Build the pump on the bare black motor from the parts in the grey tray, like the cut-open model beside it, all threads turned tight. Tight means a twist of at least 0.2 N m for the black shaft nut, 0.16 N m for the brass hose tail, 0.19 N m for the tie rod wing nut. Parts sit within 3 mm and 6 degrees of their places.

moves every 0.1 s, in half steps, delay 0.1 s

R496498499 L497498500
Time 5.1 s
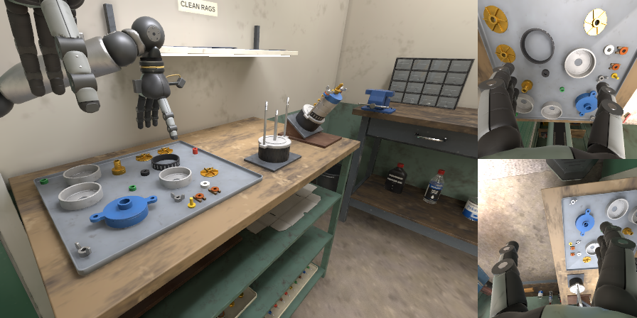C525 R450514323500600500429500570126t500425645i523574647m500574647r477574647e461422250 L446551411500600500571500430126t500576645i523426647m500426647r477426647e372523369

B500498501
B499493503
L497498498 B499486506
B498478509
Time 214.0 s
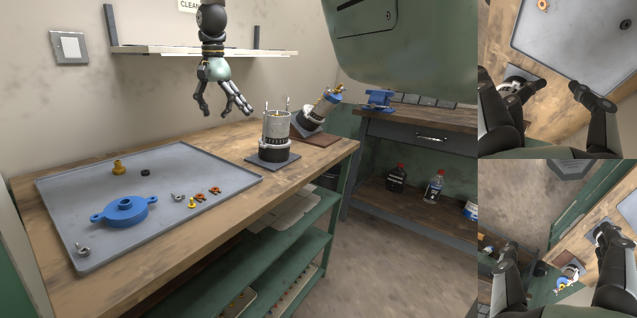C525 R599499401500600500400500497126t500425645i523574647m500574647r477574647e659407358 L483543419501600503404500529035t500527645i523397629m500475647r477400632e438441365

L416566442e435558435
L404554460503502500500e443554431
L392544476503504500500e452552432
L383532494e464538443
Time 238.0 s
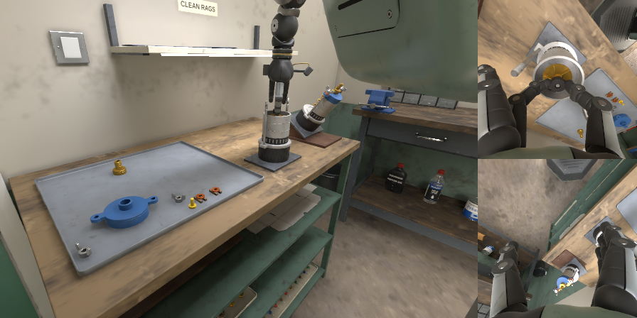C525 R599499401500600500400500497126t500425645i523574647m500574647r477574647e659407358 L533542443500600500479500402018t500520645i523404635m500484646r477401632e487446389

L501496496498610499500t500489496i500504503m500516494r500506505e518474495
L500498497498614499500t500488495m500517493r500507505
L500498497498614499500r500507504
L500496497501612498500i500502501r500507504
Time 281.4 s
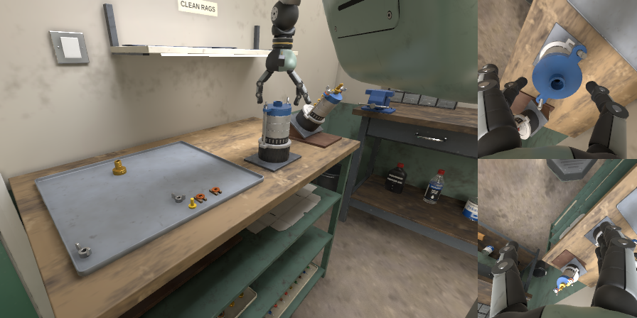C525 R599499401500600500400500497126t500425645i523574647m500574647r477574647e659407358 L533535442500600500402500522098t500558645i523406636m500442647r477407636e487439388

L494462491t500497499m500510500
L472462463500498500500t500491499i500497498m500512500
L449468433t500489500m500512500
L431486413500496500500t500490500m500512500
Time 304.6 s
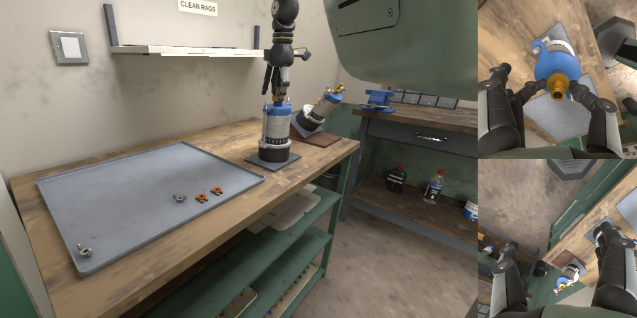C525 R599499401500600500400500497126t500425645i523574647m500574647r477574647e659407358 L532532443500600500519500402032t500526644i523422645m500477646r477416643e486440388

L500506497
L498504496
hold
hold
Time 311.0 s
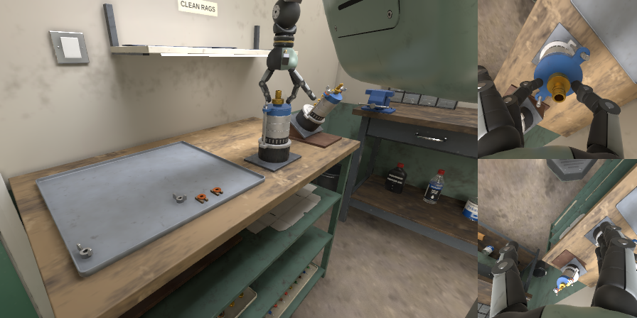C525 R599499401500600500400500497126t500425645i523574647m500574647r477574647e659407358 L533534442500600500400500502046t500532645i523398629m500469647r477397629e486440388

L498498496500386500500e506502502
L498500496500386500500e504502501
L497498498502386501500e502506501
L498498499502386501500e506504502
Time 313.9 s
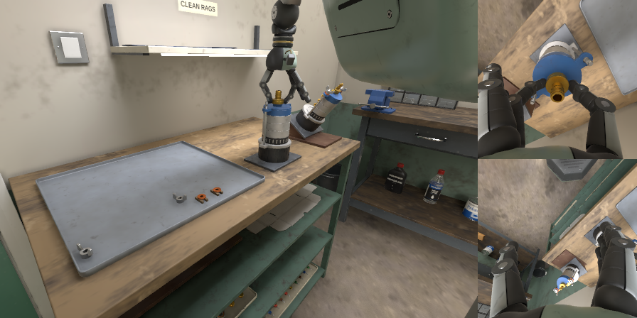C525 R599499401500600500400500497126t500425645i523574647m500574647r477574647e659407358 L533534442500600500400500505032t500525645i523411640m500476647r477411640e490432386

L498498496498614499500r500505503e504502501
L498498496500614500500e499508502
L498498496501614498500e499506502
L498498496498614499500e504502501
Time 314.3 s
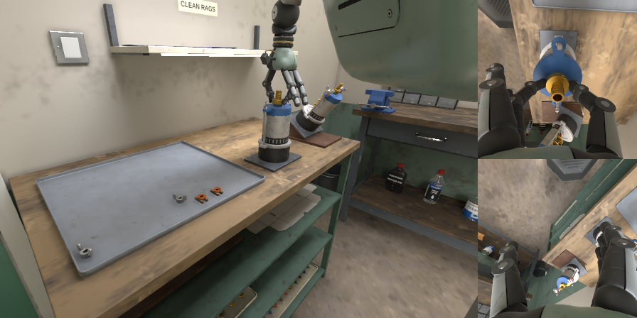C525 R599499401500600500400500497126t500425645i523574647m500574647r477574647e659407358 L533534442500600500439500579032t500526645i523413641m500476647r477417643e490431386

L498498496498612499500e509500501
L498498496500612500500e506502502
L498498496500614500500e502504501
L498498496500616500500e504502501
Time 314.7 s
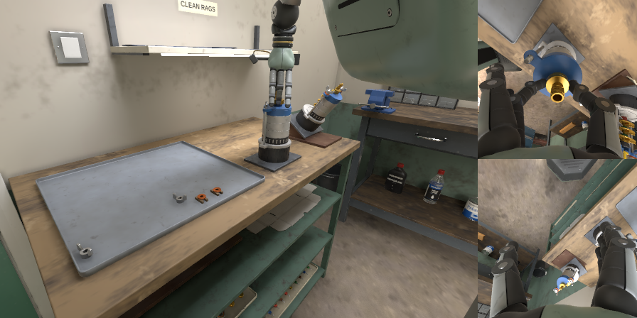C525 R599499401500600500400500497126t500425645i523574647m500574647r477574647e659407358 L533534442500600500519500598032t500526645i523413641m500477647r477418644e491431386

L496498495498614499500e504502501
L496498495498614499500e504504501
L497498498500614500500e503506502
L497498498500614500500e503506502
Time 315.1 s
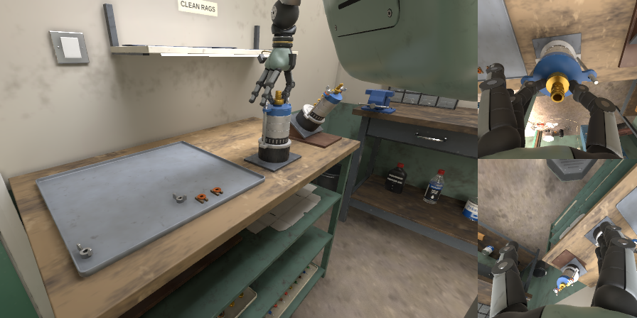C525 R599499401500600500400500497126t500425645i523574647m500574647r477574647e659407358 L533534442500600500587500550032t500526645i523413641m500477646r477418644e491431386

L497498498498614499500e506504502
L497498498498614499500e509502501
L497498498500614500500
L497498498500598500500
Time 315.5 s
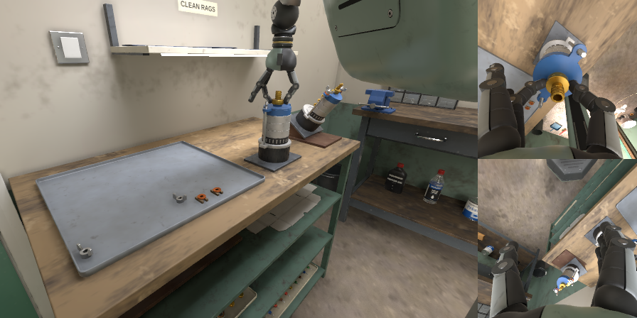C525 R599499401500600500400500497126t500425645i523574647m500574647r477574647e659407358 L533534442500600499594500466032t500526645i523413641m500477646r477418644e491431386

L497498498500574500500
L498498496500546500500
hold
L498498496501504498500
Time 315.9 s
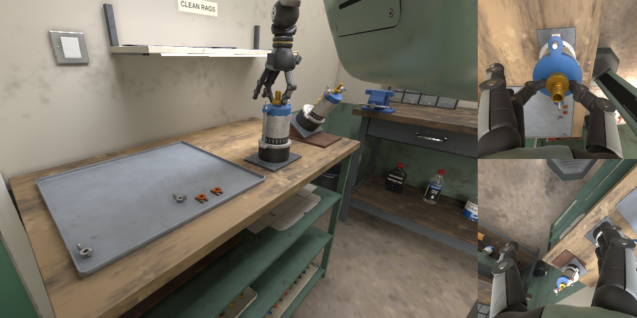C525 R599499401500600500400500497126t500425645i523574647m500574647r477574647e659407358 L533534442500600500561500421032t500526645i523413641m500476646r477418644e494427384

hold
L497498498500500500500m500516495
L497498498500498500500t500495498m500508498
L498498496500496500500t500501500m500500501
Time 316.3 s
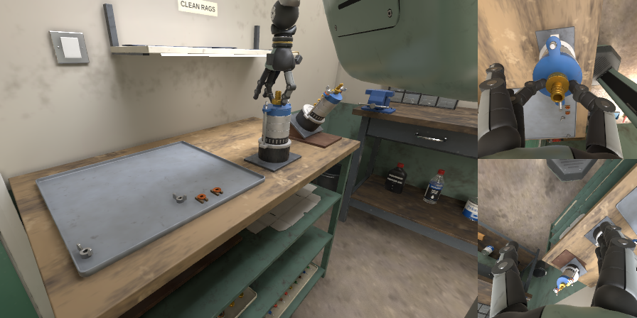C525 R599499401500600500400500497126t500425645i523574647m500574647r477574647e659407358 L533534442500600500559500419032t500526645i523413641m500476646r477418644e494427384

L498498496500488500500m500499500
L497498498500476500500t500501500
L497498498500458500500t500501500m500500499
L500498497502436501500t500502500m500499500
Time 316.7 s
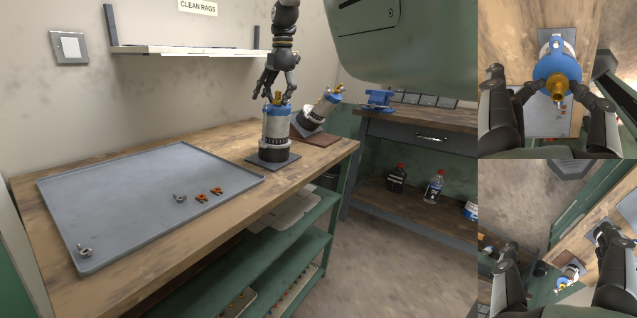C525 R599499401500600500400500497126t500425645i523574647m500574647r477574647e659407358 L532534442500600500567500426035t500527645i523413641m500475647r477418644e493428385

L500498497502414501500t500505500i500498499m500495500r500497499e481540513
L500500497500396500500t500506500i500492494m500494500r500489493
L498500496500388500500t500504500i500489492r500489493
L498498496502386501500m500498500
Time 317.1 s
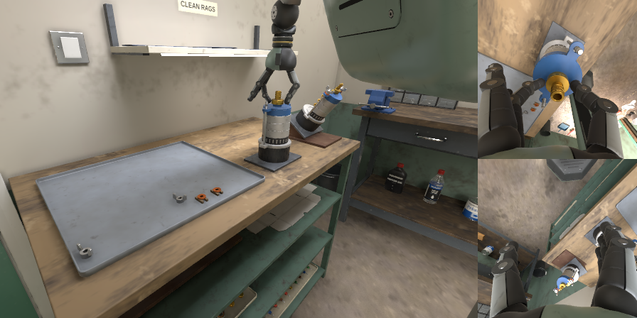C525 R599499401500600500400500497126t500425645i523574647m500574647r477574647e659407358 L532534442500600500598500478042t500531645i523410640m500471647r477414642e489434387

L498498496502386501500r500489491e495524507
L501498496500384500500r500492493
L501498496500386500500i500496496r500492493
L500500497502388501500i500496496e502512504
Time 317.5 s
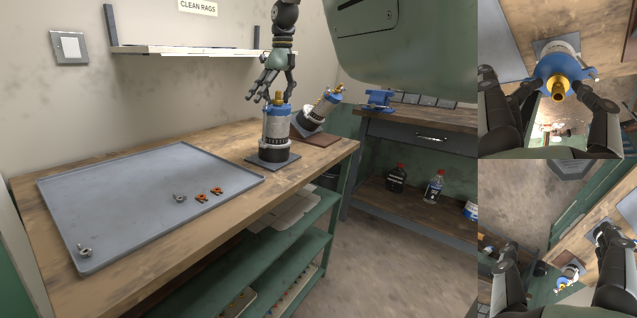C525 R599499401500600500400500497126t500425645i523574647m500574647r477574647e659407358 L532534442500600500580500560046t500533645i523402634m500469647r477403633e486439388

L500500497502386501500e508504503
L501496496500388500500e509498501
L501498496500386500500e509500501
L501498498500386500500e509502501
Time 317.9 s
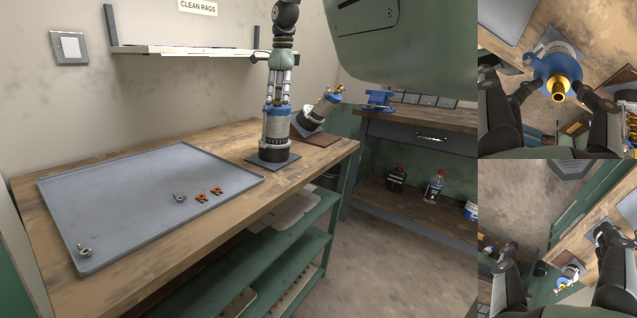C525 R599499401500600500400500497126t500425645i523574647m500574647r477574647e659407358 L532534442500600500507500600046t500533645i523403634m500469647r477398630e485441388

L500500497500386500500i500496497e509500501
L498498499502386501500
L500498497502386501500e508504503
L498500496500386500500i500496496e509498501
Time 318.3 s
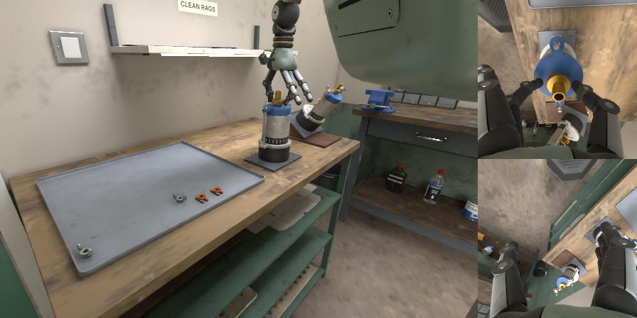C525 R599499401500600500400500497126t500425645i523574647m500574647r477574647e659407358 L533534442500600500429500570046t500533645i523402633m500469647r477398629e486441388

L500496497500386500500e506504502
L498498499500386500500i500496497e506506502
L498500499500384500500e509500501
L498498499502386501500e504502501
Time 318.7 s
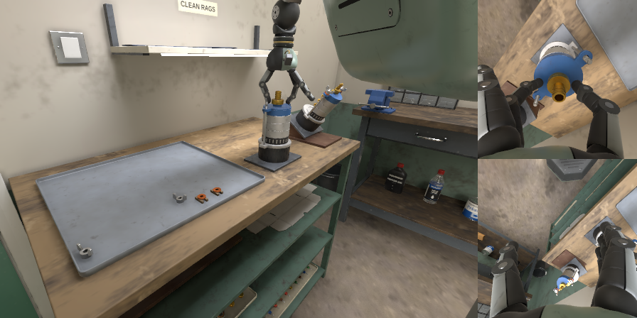C525 R599499401500600500400500497126t500425645i523574647m500574647r477574647e659407358 L533534442500600500400500491046t500533645i523401632m500469647r477398629e486441388

L497498498502386501500i500499499e506502502
L498498496500388500500e504502501
L498498496500386500500e503508502
L497498498502386501500e500512503
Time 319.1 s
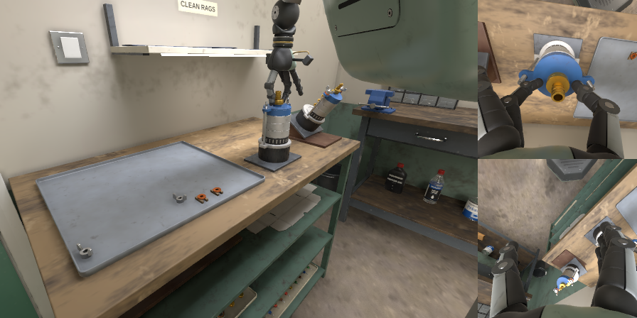C525 R599499401500600500400500497126t500425645i523574647m500574647r477574647e659407358 L533534442500600500442500419046t500533645i523397629m500469647r477398629e486440388

L497500498502400501500e503506502
L500498497500426500500
L500498497500456500500
L500498497500482500500
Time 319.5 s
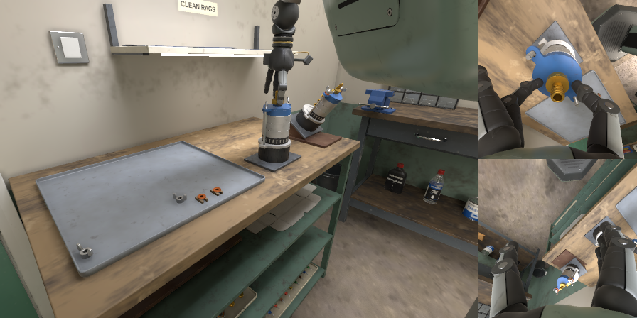C525 R599499401500600500400500497126t500425645i523574647m500574647r477574647e659407358 L533534442500600500511500401046t500533645i523398629m500469647r477398629e486442389

L498498496
hold
Lt500499500m500501500
L498498499501502498500t500495500m500504500
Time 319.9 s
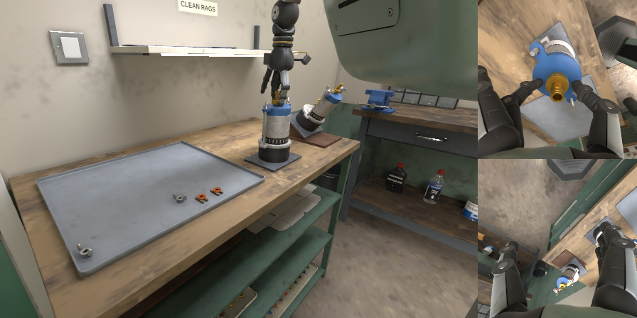C525 R599499401500600500400500497126t500425645i523574647m500574647r477574647e659407358 L532534442500600500519500402046t500533645i523398629m500469647r477398629e486442389

L498498499501504498500t500494500m500508500
L498498496500506500500t500494500m500505500
L498498496500506500500t500494500m500505500
L500500497500512500500t500494500m500505500
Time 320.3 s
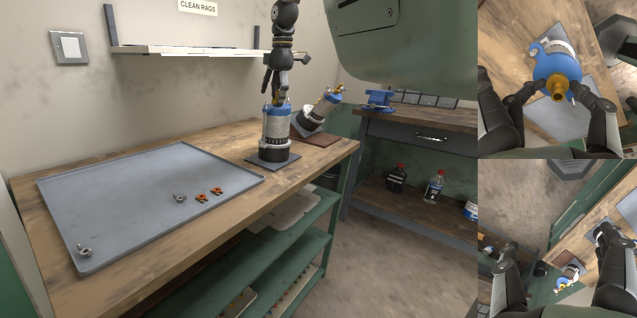C525 R599499401500600500400500497126t500425645i523574647m500574647r477574647e659407358 L532534442500600500515500401036t500528645i523398629m500475647r477398629e485442389

L500500497500522500500t500496499m500506499
L500498497500542500500t500493497i500505504m500512496r500503503
L500498497500564500500t500489496i500506505m500518494r500506505e514484498
L500498497500584500500i500506505
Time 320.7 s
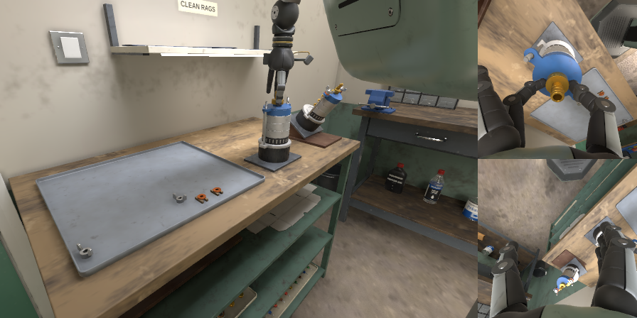C525 R599499401500600500400500497126t500425645i523574647m500574647r477574647e659407358 L532534442500600500491500400033t500526645i523400631m500476647r477399630e486441389

L500498497500604500500t500488496i500506505r500506505
L500498497501612498500i500506505r500506505e516474494
L498498496500612497500i500507505r500507505
L498498496498614499500t500489497i500507505m500517494r500507505
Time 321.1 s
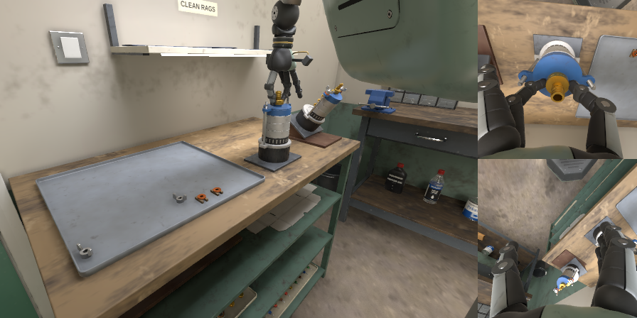C525 R599499401500600500400500497126t500425645i523574647m500574647r477574647e659407358 L533534442500600500424500435032t500525645i523406637m500476647r477406636e488436387

L498498496500614500500i500504503r500507504
L499498494500614500500i500504503r500507504e510494500
L499498494500614500500i500502501e505506503
L498498496500614500500i500501500r500505503e503504502
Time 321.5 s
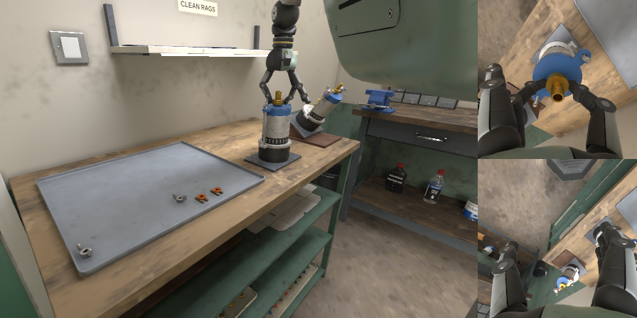C525 R599499401500600500400500497126t500425645i523574647m500574647r477574647e659407358 L533534442500600500401500516032t500526645i523412641m500476647r477414642e490431386

L498498496498612499500e504502501
L498498496498612499500i500496498r500504502e506504502
L498498496500614500500e506500499
L498498496500616500500e507500500
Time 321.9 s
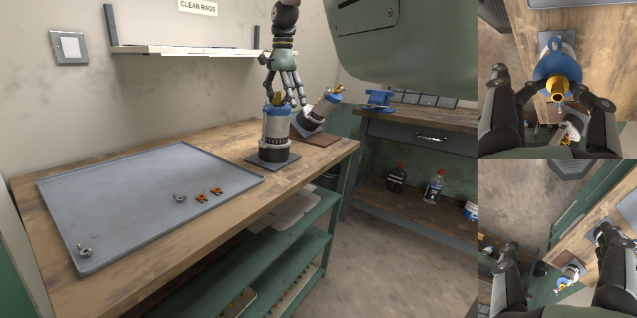C525 R599499401500600500400500497126t500425645i523574647m500574647r477574647e659407358 L533535442500600500447500585032t500526645i523415642m500477646r477419644e490432386

L498498496500614500500e503504502
L496498495498614499500i500501500r500501500e500508503
L496498495498612499500
L495498497500612500500e506498499
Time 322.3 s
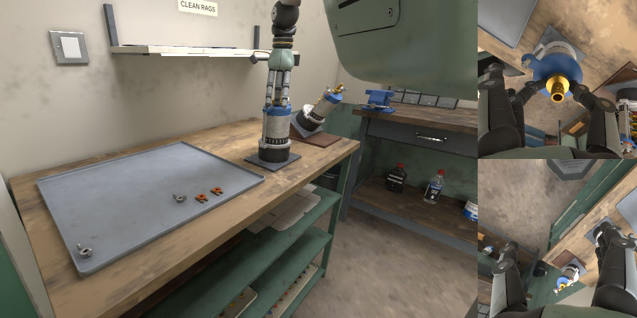C525 R599499401500600500400500497126t500425645i523574647m500574647r477574647e659407358 L533535442500600500530500595032t500526645i523413641m500477646r477421645e490431386

L495498497500614500500i500504502r500501500e500508503
L495498497498616499500i500505503e500508503
L497498498498614499500e506504502
L497498498500612500500i500504502e506504502
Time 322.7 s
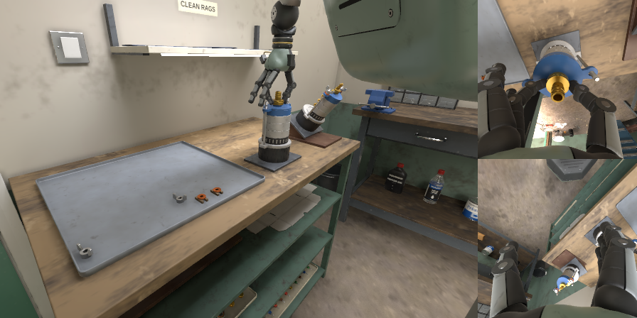C525 R599499401500600500400500497126t500425645i523574647m500574647r477574647e659407358 L532535442500600500592500539032t500526645i523417643m500477646r477422645e490431386

L497498498500612500500e504502501
L497498498500614500500e503506502
L497498498500616500500
L497498498498598499500i500502500
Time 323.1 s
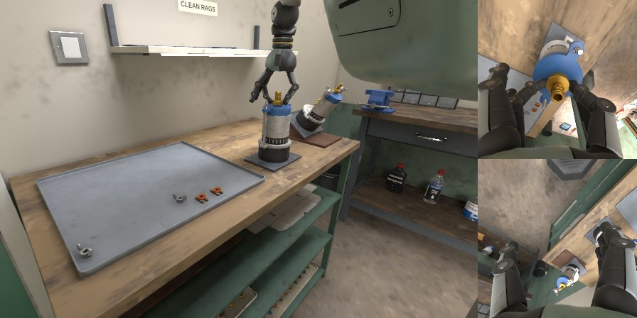C525 R599499401500600500400500497126t500425645i523574647m500574647r477574647e659407358 L532535442500600500590500456032t500526645i523420644m500477646r477422645e491431386

L497496498498572499500
L497498498500544500500
L498498496500520500500
hold
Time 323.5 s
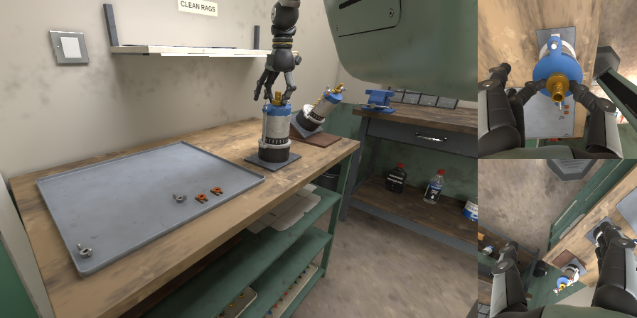C525 R599499401500600500400500497126t500425645i523574647m500574647r477574647e659407358 L532535443500600500560500420032t500526645i523422645m500477646r477422645e493428385

hold
L497498498503496500500t500492498m500512497
L497498498503492500500t500498499m500504499
L497496498500484500500t500501500m500499500
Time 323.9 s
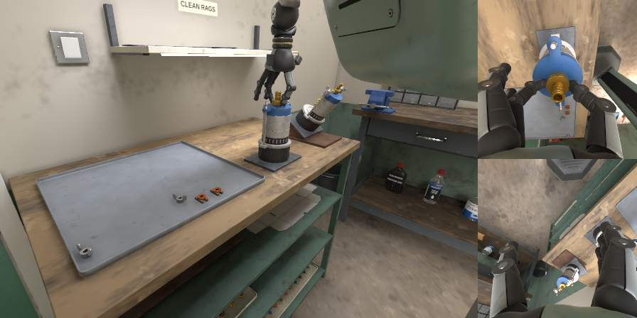C525 R599499401500600500400500497126t500425645i523574647m500574647r477574647e659407358 L532535443500600500561500420032t500526645i523422644m500477646r477422645e493428385

L497498498500472500500
L498498496500450500500t500501500m500499500
L500498497500428500500m500499500
L500500497500410500500t500503500i500498499m500496500r500498499e482544515
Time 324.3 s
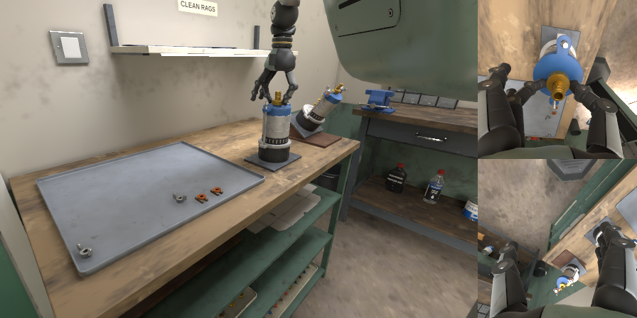C525 R599499401500600500400500497126t500425645i523574647m500574647r477574647e659407358 L532535442500600500581500442036t500528645i523422644m500475647r477422645e491429385

L500500497500396500500t500506500i500490495m500494500r500490495
L498500496500392500500t500505500i500484491r500486492
L498498496502390501500t500503500m500497500r500486492
L499498494502390501500i500488492r500488492e498522506
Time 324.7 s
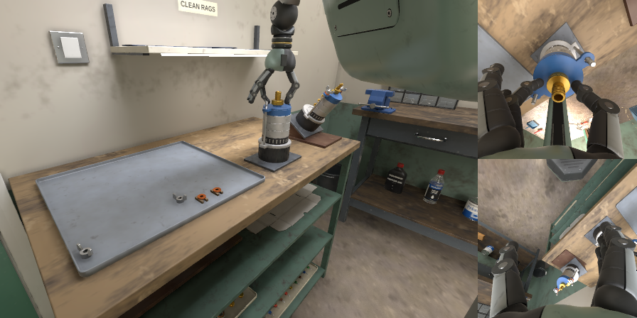C525 R599499401500600500400500497126t500425645i523574647m500574647r477574647e659407358 L532535442500600500599500516045t500533645i523411639m500470647r477412640e487437387

L501498496500388500500i500491494r500490493
L501498496500390500500i500493495r500492494e504514505
L501500496500390500500i500495496r500494495e508504503
L500498497502388501500r500496497e509500501
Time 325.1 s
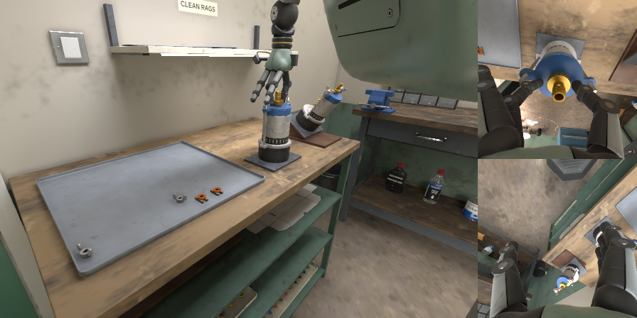C525 R599499401500600500400500497126t500425645i523574647m500574647r477574647e659407358 L532535442500600500554500584046t500533645i523399631m500469647r477401632e485441388

L500498497502390501500i500497497e508506503
L500498497500390500500e510500502
L500498497500390500500
L500498497500390500500e506504502
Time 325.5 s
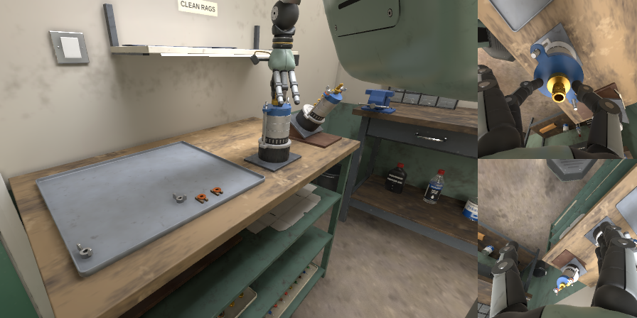C525 R599499401500600500400500497126t500425645i523574647m500574647r477574647e659407358 L532535442500600500473500596046t500533645i523400632m500469647r477397629e486440388

L500500497500390500500e509502501
L501498498502390501500e509502501
L500498497502390501500e508504503
L500498497500388500500e506502502
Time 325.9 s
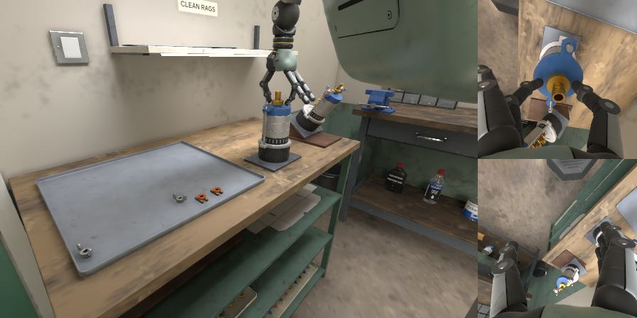C525 R599499401500600500400500497126t500425645i523574647m500574647r477574647e659407358 L533535442500600500411500545046t500533645i523400632m500469647r477398629e486441388

L497498498500394500500e506504502
L497500498500414500500e506506502
L498498499500440500500e507500500
L500498497500468500500
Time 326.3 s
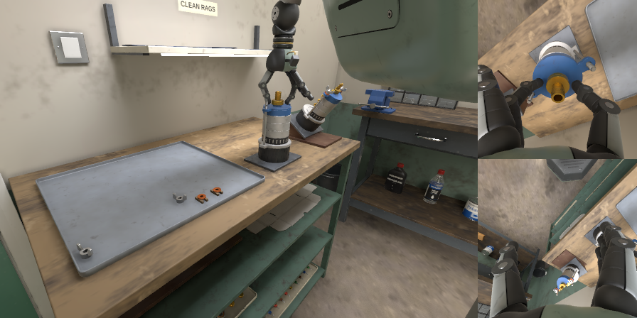C525 R599499401500600500400500497126t500425645i523574647m500574647r477574647e659407358 L533535442500600500403500476046t500533645i523400632m500469647r477398629e486441388

L500498497
hold
hold
Lt500498500i500497498m500502500
Lt500495500m500505500
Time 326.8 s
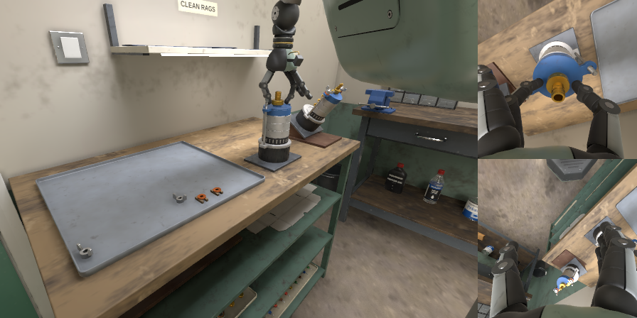C525 R599499401500600500400500497126t500425645i523574647m500574647r477574647e659407358 L533535442500600500405500467046t500533645i523400632m500469647r477398629e486441388

hold
Lt500495500m500505500
Lt500495500m500505500
Lt500495500m500505500
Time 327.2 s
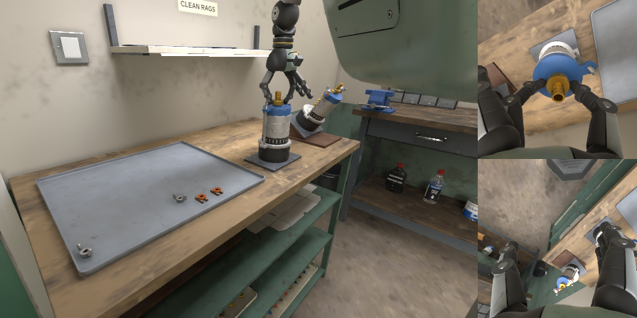C525 R599499401500600500400500497126t500425645i523574647m500574647r477574647e659407358 L533535442500600500405500468036t500528645i523398629m500474647r477398629e486441388

L498498499t500500499m500502500
Lt500492497i500502502m500512496r500501501
Lt500484495i500506505m500524491r500504503
Lt500477492m500532486r500507506
Li500506505r500507505
Li500506505m500531486r500506505
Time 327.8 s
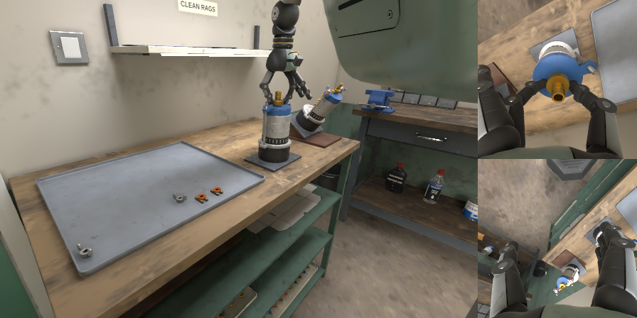C525 R599499401500600500400500497126t500425645i523574647m500574647r477574647e659407358 L533535443500600500405500468031t500526645i523402633m500477646r477401632e487441388

Li500507505r500506505
Li500507505r500507504
Li500506504r500506504
Li500506504r500505503
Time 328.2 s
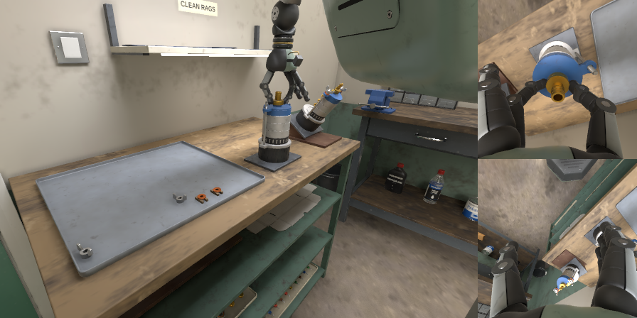C525 R599499401500600500400500497126t500425645i523574647m500574647r477574647e659407358 L533535443500600500405500468031t500526645i523409638m500477646r477409638e487441388

L498496496500506500500i500505503r500507504
L498496496500516500500r500505503
L500498497500528500500
L500498497500536500500i500502501r500503501
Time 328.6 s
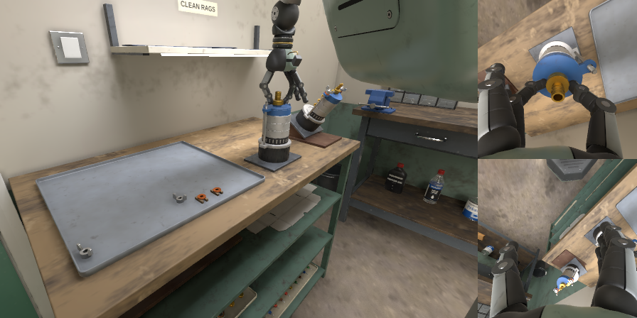C525 R599499401500600500400500497126t500425645i523574647m500574647r477574647e659407358 L533535443500600499404500473031t500526645i523415642m500477646r477416643e487440388

L498496496500540500500e509486497
L498496496500542500500
L498498496500542500500i500502501r500503501
L500498497501542498500
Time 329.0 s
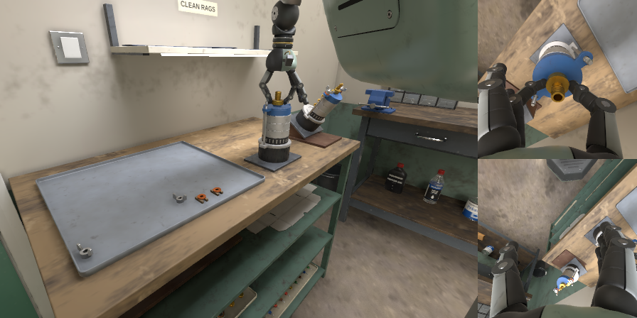C525 R599499401500600500400500497126t500425645i523574647m500574647r477574647e659407358 L533535442500600499400500502031t500526645i523416643m500477646r477419644e488438388

L498496496501540498500
L498496496500540500500
L498498496500540500500
L500498497500542500500
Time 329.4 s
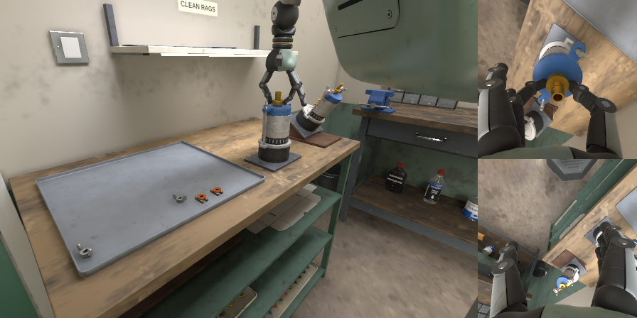C525 R599499401500600500400500497126t500425645i523574647m500574647r477574647e659407358 L533535442500600500406500533031t500526645i523418644m500477646r477421644e488436387

L500496497500542500500
L500496497500542500500
L498498496500540500500e506502502
L498498496500540500500
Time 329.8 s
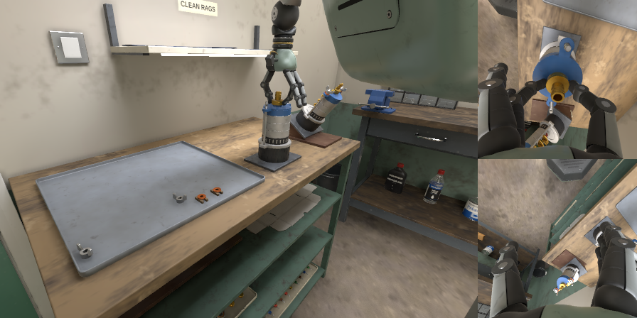C525 R599499401500600500400500497126t500425645i523574647m500574647r477574647e659407358 L533535442500600500421500561031t500526645i523418644m500477646r477421644e489434387

L498496496500540500500
L498496496500542500500e503506502
L498498496501542498500
L498498496501538498500
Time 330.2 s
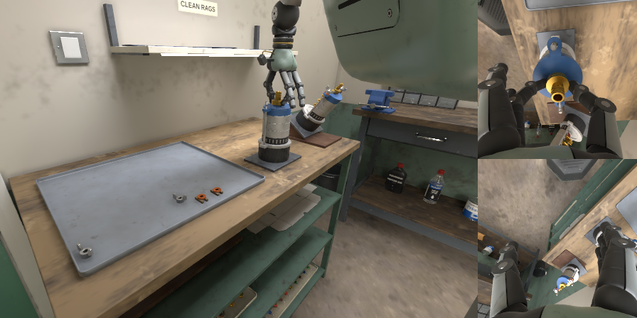C525 R599499401500600500400500497126t500425645i523574647m500574647r477574647e659407358 L533535442499600500443500582031t500526645i523418644m500477646r477421644e489434387

L498496496500530500500
L498498496500520500500
L500498497500494500500
hold
